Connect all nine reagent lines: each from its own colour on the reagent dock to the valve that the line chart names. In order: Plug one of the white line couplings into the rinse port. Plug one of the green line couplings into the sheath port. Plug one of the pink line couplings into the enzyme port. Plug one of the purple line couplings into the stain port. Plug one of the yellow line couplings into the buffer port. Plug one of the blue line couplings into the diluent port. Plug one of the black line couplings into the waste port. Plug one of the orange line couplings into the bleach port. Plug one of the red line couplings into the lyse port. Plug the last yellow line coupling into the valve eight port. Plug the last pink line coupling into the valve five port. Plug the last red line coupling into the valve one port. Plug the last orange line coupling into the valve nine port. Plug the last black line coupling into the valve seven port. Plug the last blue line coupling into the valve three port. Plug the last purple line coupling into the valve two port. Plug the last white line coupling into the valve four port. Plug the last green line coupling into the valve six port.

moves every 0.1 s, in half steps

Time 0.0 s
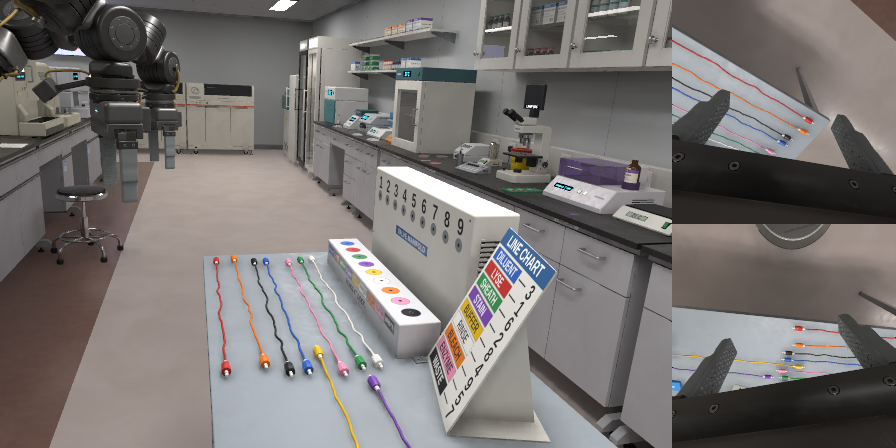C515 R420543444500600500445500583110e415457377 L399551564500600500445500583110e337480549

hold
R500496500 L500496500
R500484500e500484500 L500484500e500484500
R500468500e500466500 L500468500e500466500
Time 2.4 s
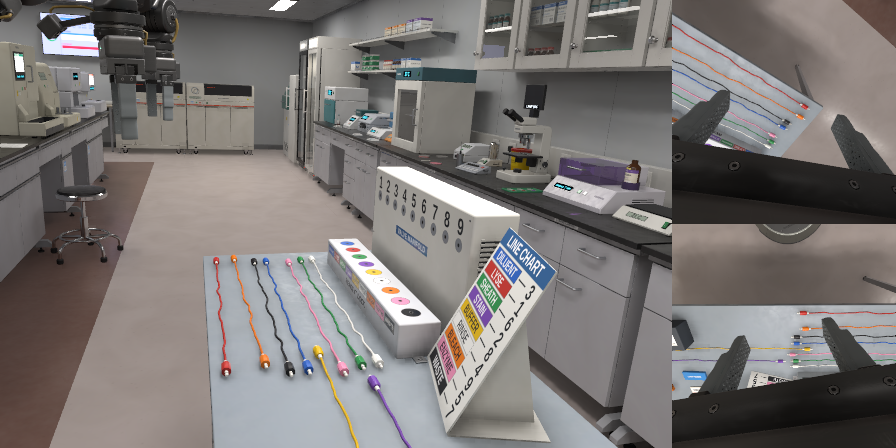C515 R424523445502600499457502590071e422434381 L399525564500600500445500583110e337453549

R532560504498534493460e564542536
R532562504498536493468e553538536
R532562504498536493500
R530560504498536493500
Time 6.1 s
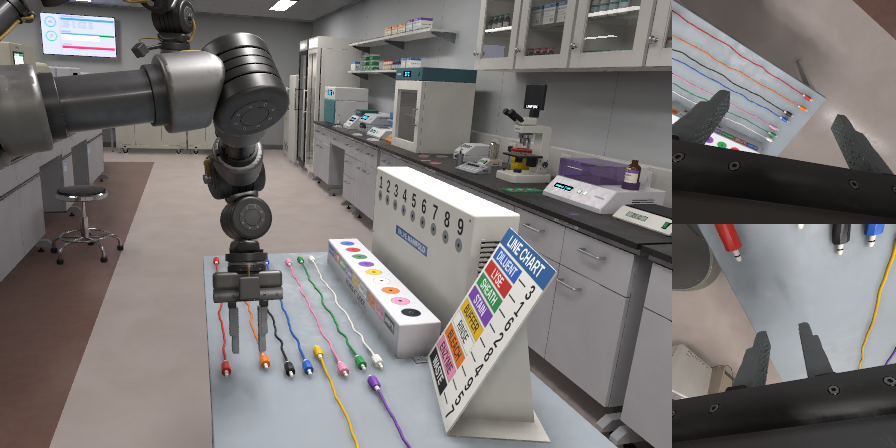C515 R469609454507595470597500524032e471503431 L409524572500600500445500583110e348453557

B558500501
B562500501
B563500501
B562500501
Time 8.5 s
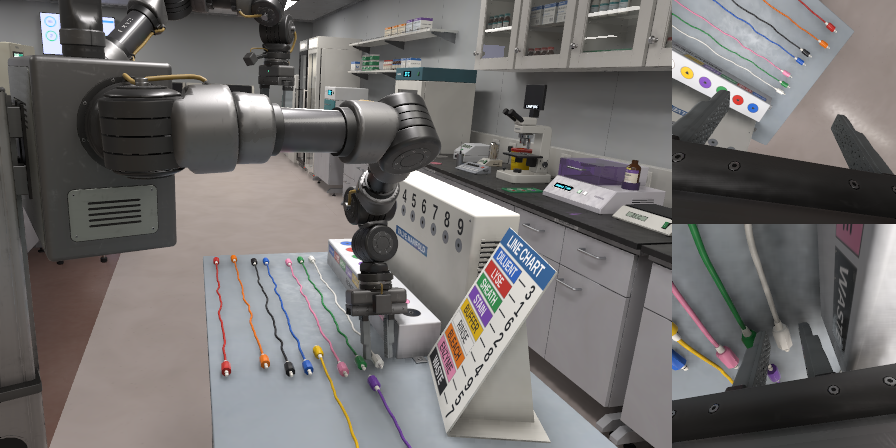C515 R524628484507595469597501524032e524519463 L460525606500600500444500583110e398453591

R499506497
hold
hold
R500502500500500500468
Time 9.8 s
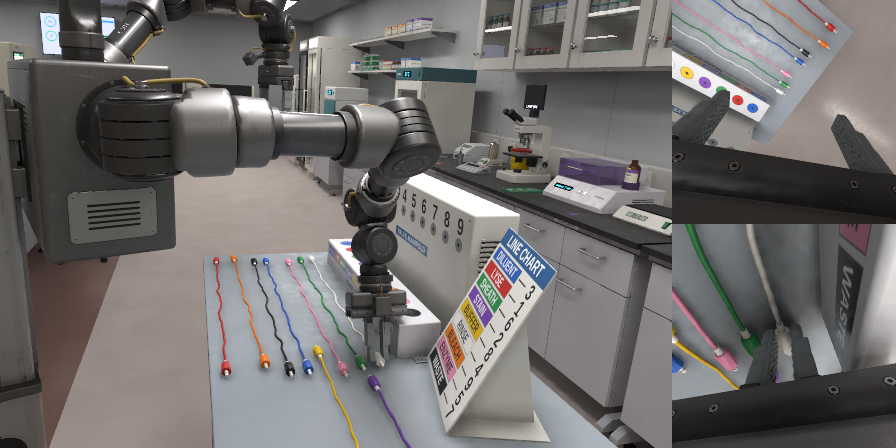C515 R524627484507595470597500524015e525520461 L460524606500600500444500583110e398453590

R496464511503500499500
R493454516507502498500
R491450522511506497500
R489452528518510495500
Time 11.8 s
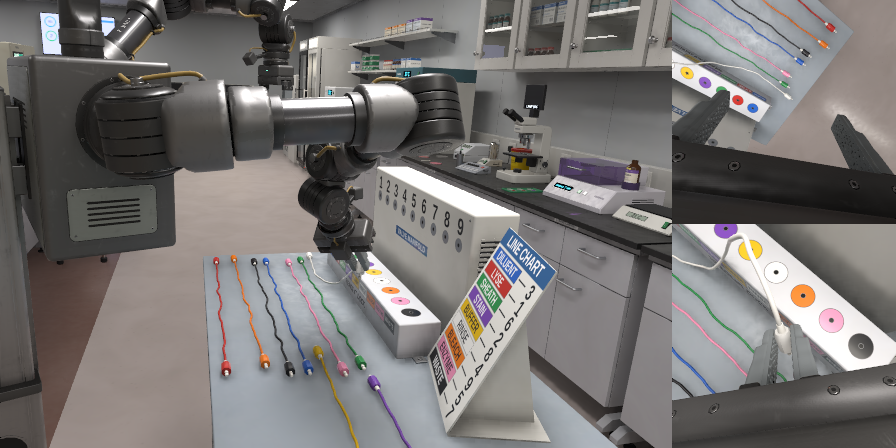C515 R516593522540574554590481460015e530510446 L460524606500600500444500583110e398453591

R519492544535516490500
R519492544535516490500e501546496
R520490542534516492500e502544492
R518490542534516492500e499538496
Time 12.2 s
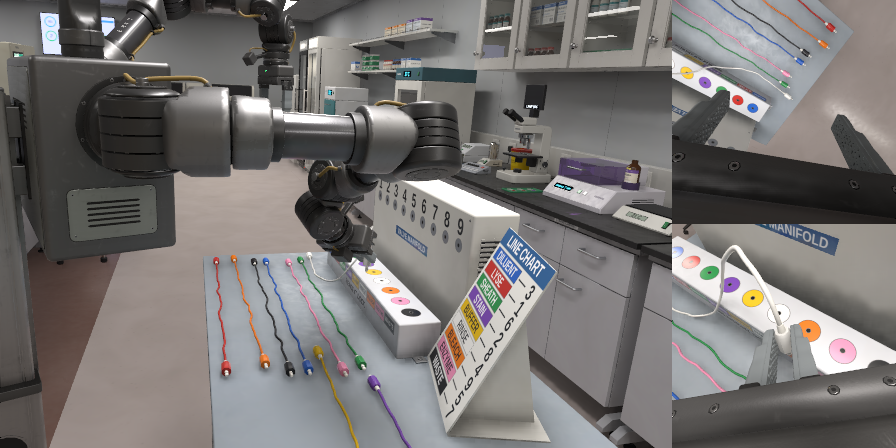C515 R521592531551556565583488445015e530519446 L460525606500600500444500583110e398453591

R519490540533516490500e498516514
R519490540533516490500
R520492540530514493500
R523496539525512494500
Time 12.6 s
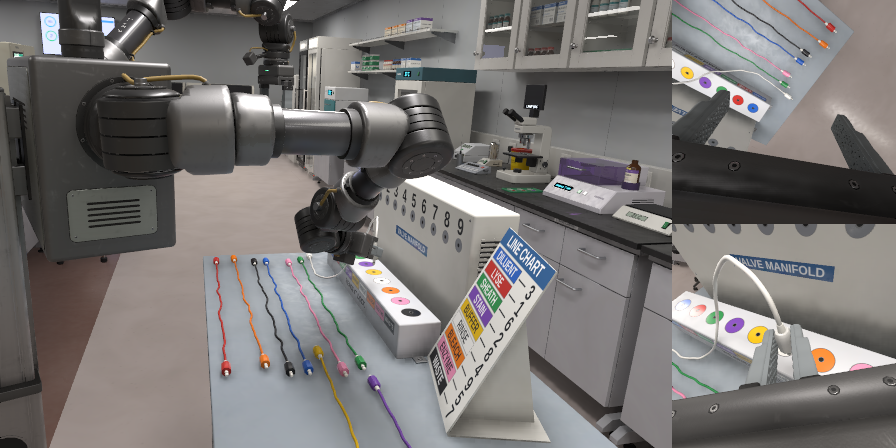C515 R525590539562538569575496434015e528518454 L460524606500600500444500583110e398453591

R524504537519508494500
R523510533512504496500
R520510521
R513510511502502501500
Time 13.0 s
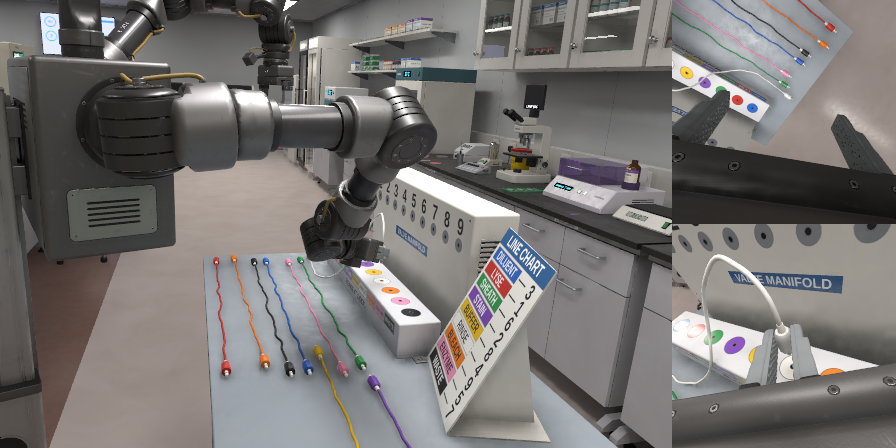C515 R530592545565531569573499432015e523516465 L460525607500600500444500583110e398453591

R505506504
hold
hold
hold
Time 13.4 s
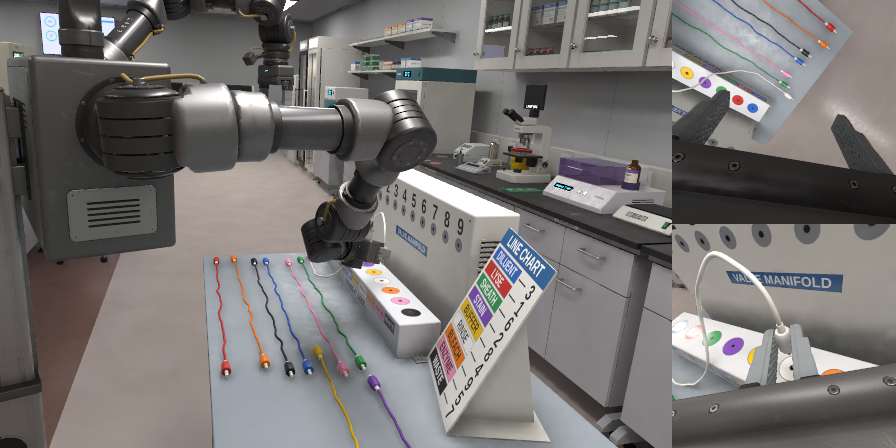C515 R530593546565531569573500431015e523518465 L460524606500600500444500583110e398453591

hold
hold
hold
hold
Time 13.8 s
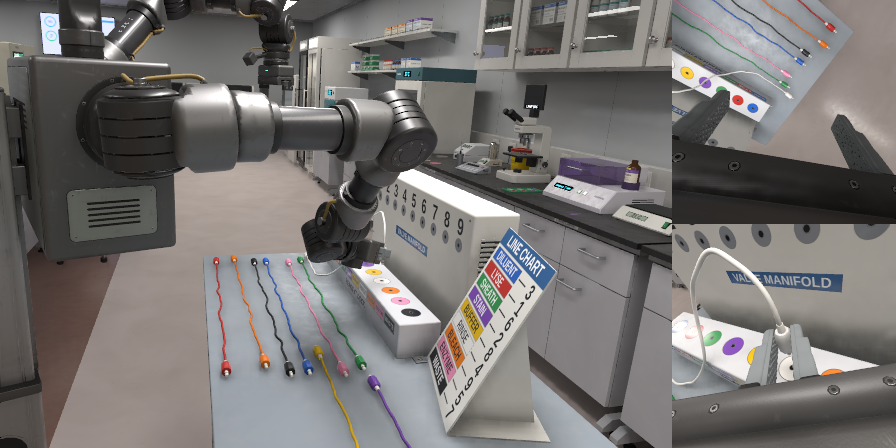C515 R530593546565531569573500431015e523518465 L460524606500600500444500583110e398453591

hold
hold
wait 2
R501508503
R503518505500498500500
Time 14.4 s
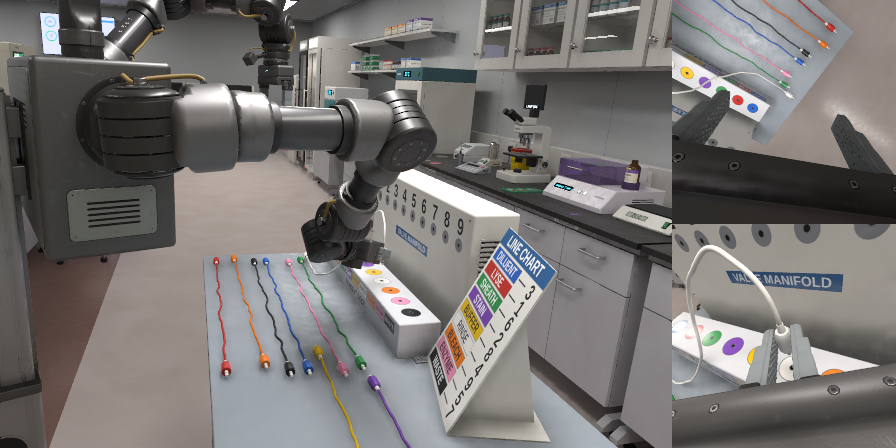C515 R530593546565531569573500431015e522518466 L460524606500600500444500583110e398453591

R503532509
R503538509499498502500
R502540507e494532511
R501534503e497534503
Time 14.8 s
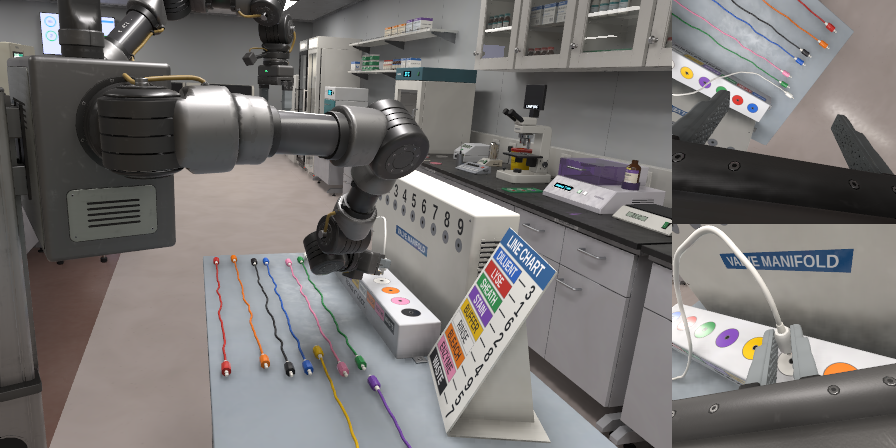C515 R531601548564532570574500432015e520522469 L460525606500600500444500583110e398453590

R501528498e499532497
R501524498e498528499
R500520500e500526494
R501522503497500501500
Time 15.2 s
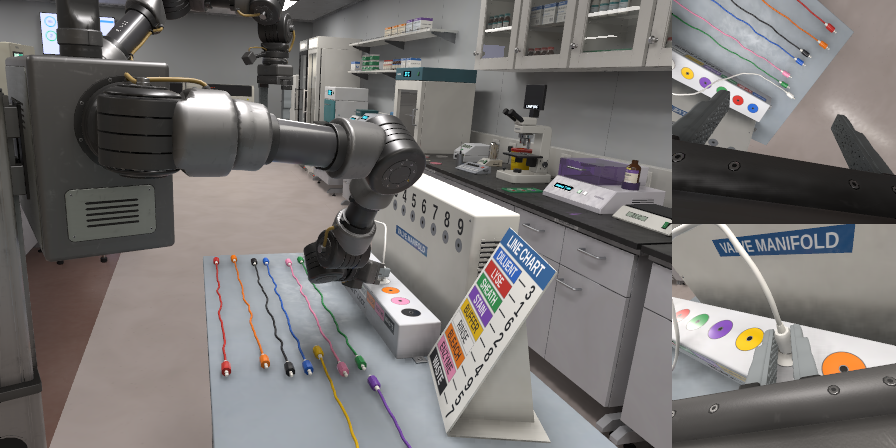C515 R531605548564531570574500432015e520528469 L459524606500600500444500583110e398453591

hold
hold
hold
hold
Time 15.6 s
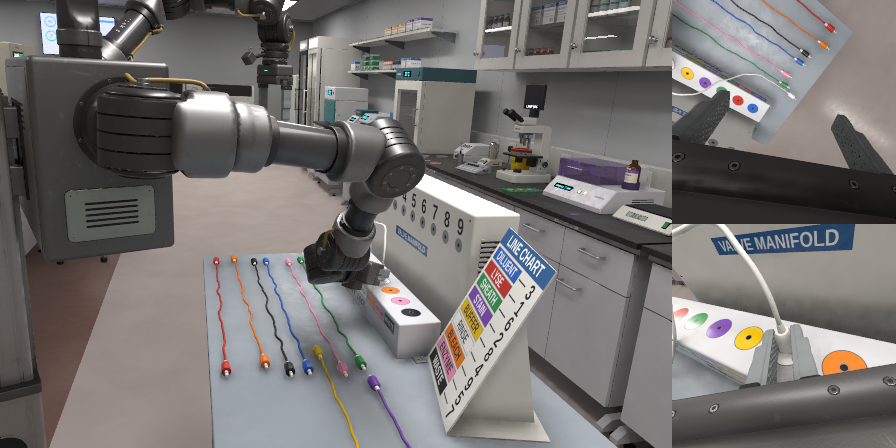C515 R531606548565531570573500432015e520529468 L459524606500600500444500583110e398453591

hold
hold
hold
R501524503496498505500
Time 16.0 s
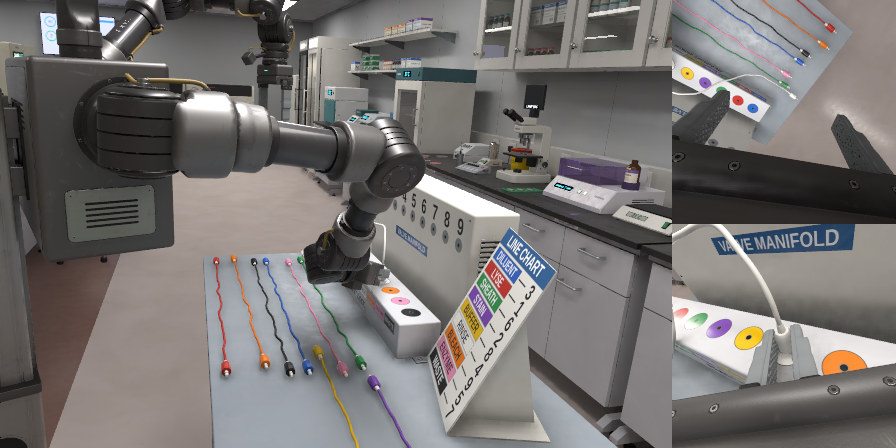C515 R531606548565531570573500432015e520529468 L459524606500600500444500583110e398453591

R501532503494498506500e506530481
R499538502e505540478
R500538500492498506500
R500540500
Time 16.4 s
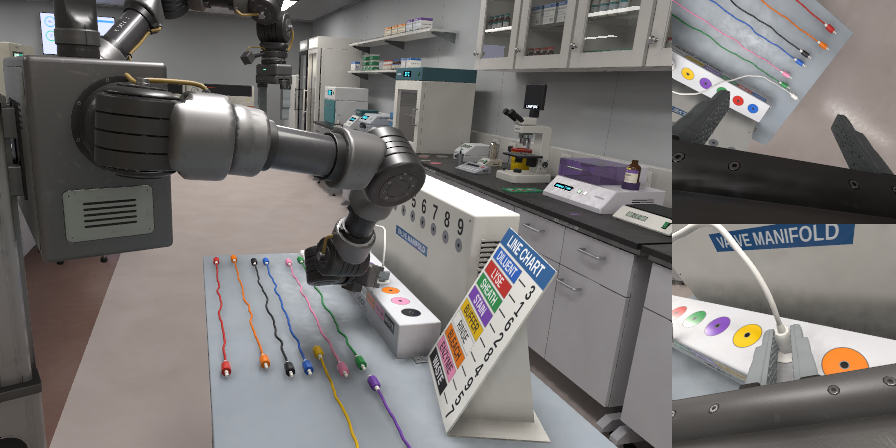C515 R531607548565531570573500432015e521533466 L459524605500600500444500583110e398453591

hold
hold
hold
hold
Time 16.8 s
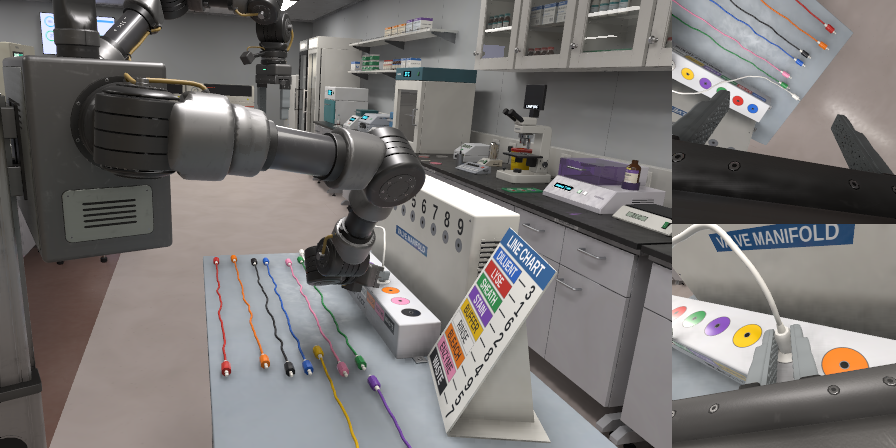C515 R531607548565531570573500432015e521533466 L458524605501600500444500583110e398453591

hold
hold
hold
hold
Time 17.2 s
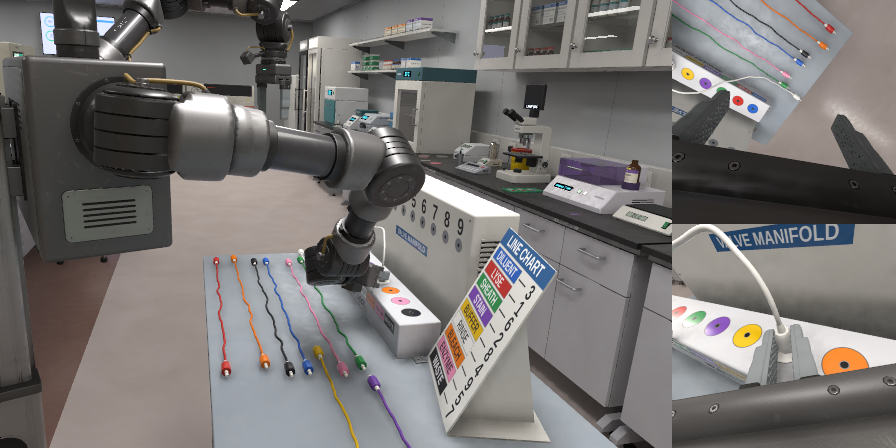C515 R531607548565531570573500432015e521533466 L458524605501600500444500583110e398453591

R501530503492498506500
R501520503494498504500e506516483
R501512503e509516480
R501504503497498503500e507510484
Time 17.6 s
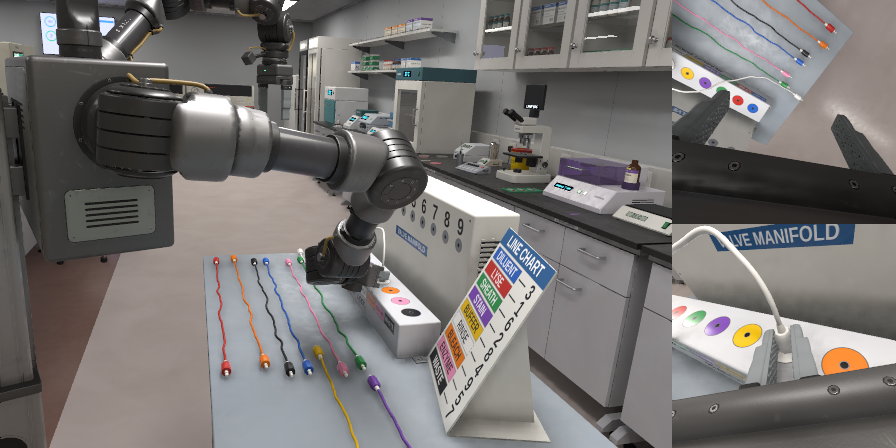C515 R531607548564532570574500432015e521533465 L459524606500600500444500583110e398453591

R501500503500500500500e503510490
R501496503e502506492
Re501504496
R501494503
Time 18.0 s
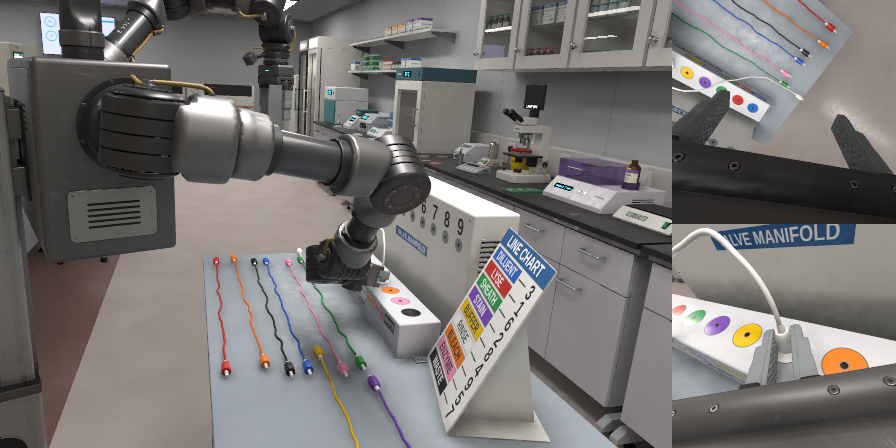C515 R531607548564532570574500432015e522535463 L460524606500600500444500583110e398453590

hold
hold
hold
hold
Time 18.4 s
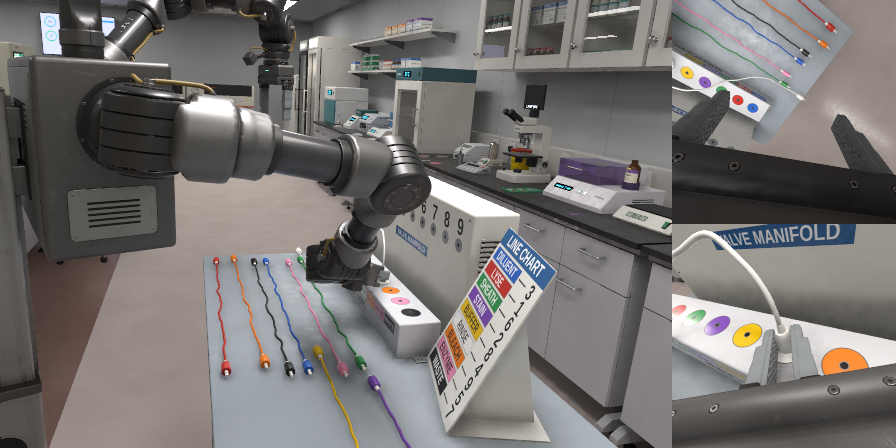C515 R531607548564532570574500432015e522535463 L460524606500600500444500583110e398453590

hold
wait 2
R500500500500500500500
hold
hold
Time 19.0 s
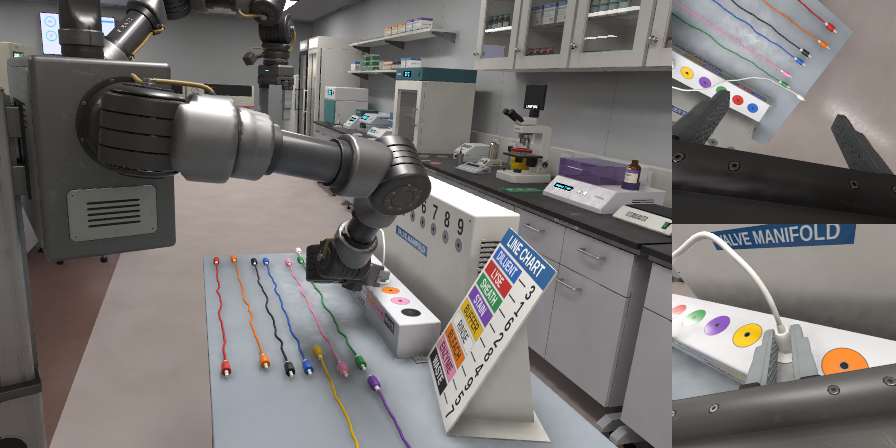C515 R531607548564532570574500432015e522535463 L460524606500600500444500583110e398453591

hold
R500500500500500500517
hold
hold
hold
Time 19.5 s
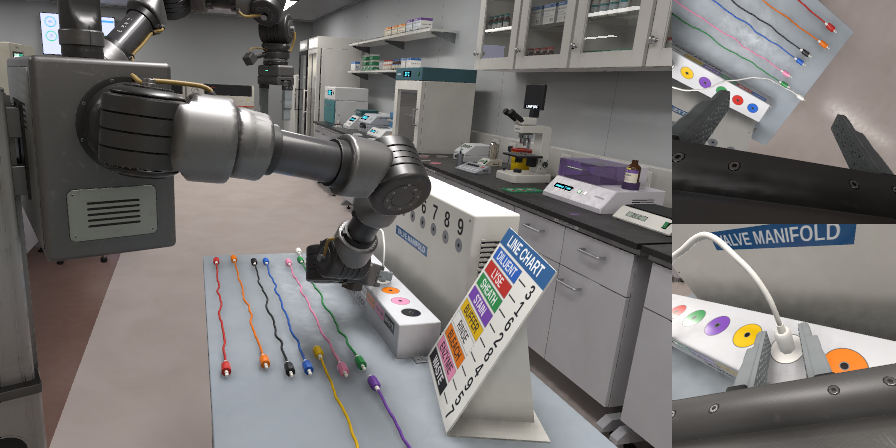C515 R531607548564532570574500432032e522535463 L460524606500600500444500583110e398453591

R498500499
hold
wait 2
R500496500 L493506496499504502460
R498494499e503504490 L484512491499510504460
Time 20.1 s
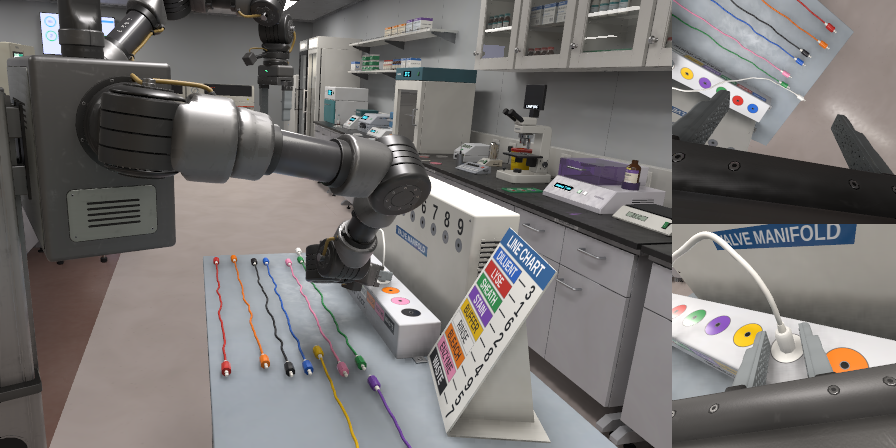C515 R531607548564532570574500432032e522535463 L459525606500600500445500584110e398453591

R495494496499500502500e506508481 L472524482498516506460
R492496491497500503500e509510480 L460534474498524508500
R489492488494500504500e511502472 L450542467497530510500
R486490485494500506500e513502466 L446546466496534511460
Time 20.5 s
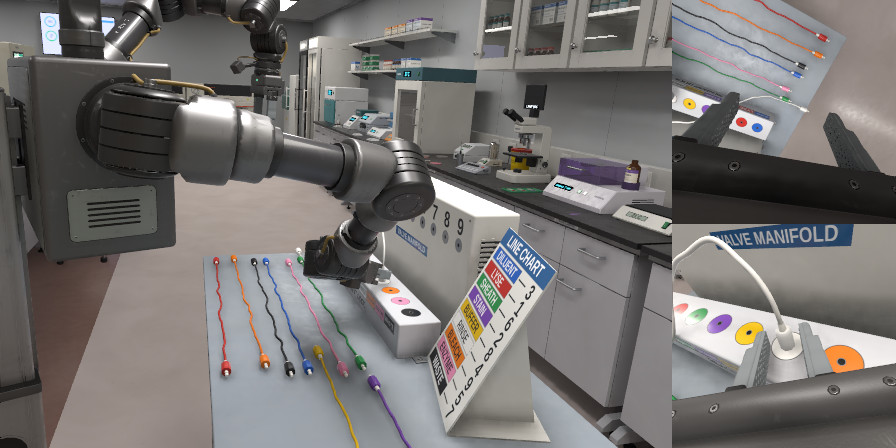C515 R529605546563536569574500432032e524536458 L451532601494600499460498592084e393454594

R482488479491500508500 L451546471497536510460
R476486475491500510500 L457544477497536510462
R475482473490500511500 L467540485500536506500
R471480472488498511500 L476536490501538504500
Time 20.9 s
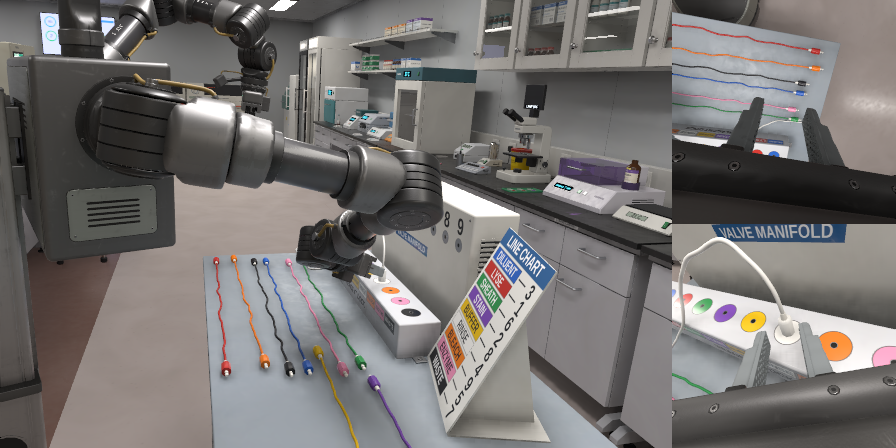C515 R525602541561544566573501432032e527539448 L442541596488599501486498599035e390456598

R472478470488498511500 L481532494499538504500
R475476469490498511500e486584434 L482532498499538504500
R482476471492498512500e470596450 L483532501499536502500
R487476475494498513500 L485530499499534502500
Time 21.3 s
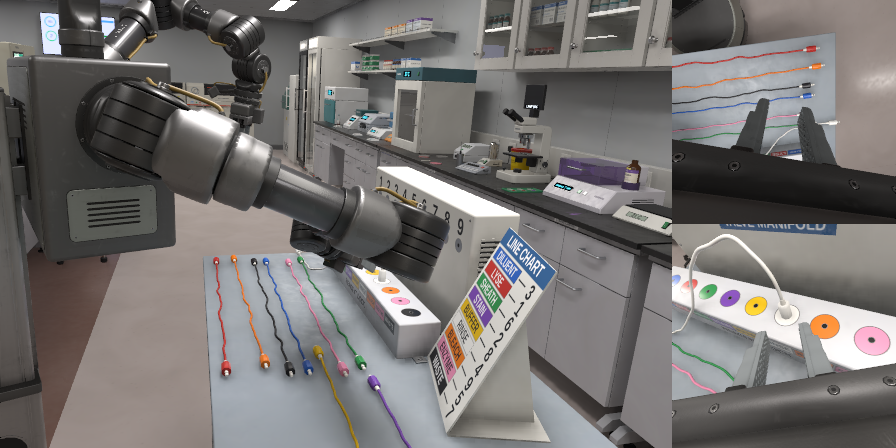C515 R519597535555555563575502433032e524557434 L438548595486599504514498599032e389459600

R496478473494496513500 L487530502501536503500e501504503
R500478473496496511500e475542505 L489528503502536501500e501502503
R504480474498496512500e500502494 L492526504502538501500e501504503
R507484477501494515500e516478478 L494524506504538501500e503512509
